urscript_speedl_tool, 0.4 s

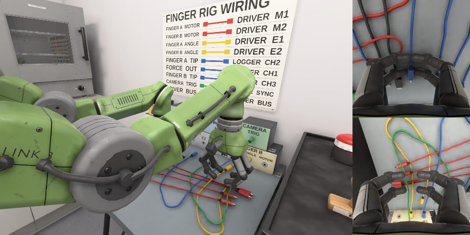R 132 310 402, 0 100 0, -76 0 65, 20, tips 18 -18 130, 18 18 130, -18 18 130, -18 -18 130. L -53 372 602, 0 100 0, -72 0 69, 0, tips 18 7 131, 18 -9 131, -18 -13 131, -18 13 131. Base. Camera 370, 0 32 95, 100 -1 0

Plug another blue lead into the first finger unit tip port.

speedl(in_tool([0.000, 0.000, 0.000, 0.00, 0.00, 0.00]), a=5) # right
rq_move(214) # right
set_thumb([0.000, 0.000, 0.000]) # right
set_index([0.000, 0.000, 0.000]) # right
set_middle([0.000, 0.000, 0.000]) # right
set_ring([0.000, 0.000, 0.000]) # right
speedl(in_tool([0.000, 0.000, 0.000, 0.00, 0.00, 0.00]), a=5) # left
rq_move(255) # left
set_thumb([0.000, -0.006, -0.005]) # left
set_index([0.000, 0.011, -0.008]) # left
set_middle([0.000, 0.013, -0.006]) # left
set_ring([0.000, -0.014, -0.006]) # left
set_base([0.000, 0.000, 0.000])
